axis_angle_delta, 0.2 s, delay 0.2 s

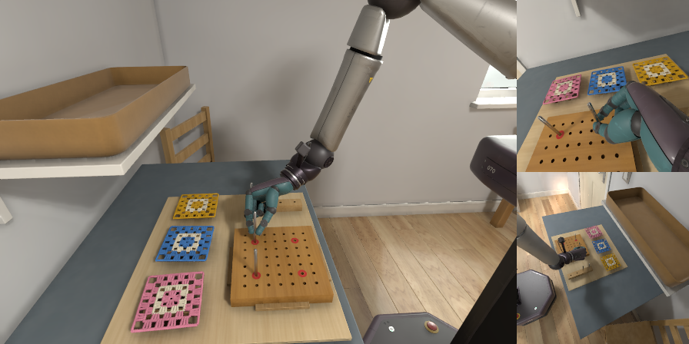R 585 -88 867, 24 73 -64, 95 -32 0, 0, tips 16 37 125, 17 53 126, 7 45 63, -11 43 56, -22 41 51. Base. Camera 591 362 1263, -3 -87 -49, -100 4 -1

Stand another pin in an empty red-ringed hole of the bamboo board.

position: 0.1 0.0 -1.0; thumb: 0.1 0.9 -0.3; index: 0.1 -0.8 -0.3; middle: 0.0 0.0 0.0; ring: 0.0 0.0 0.0; little: 0.0 0.0 0.0
base: 0.0 0.0 0.0
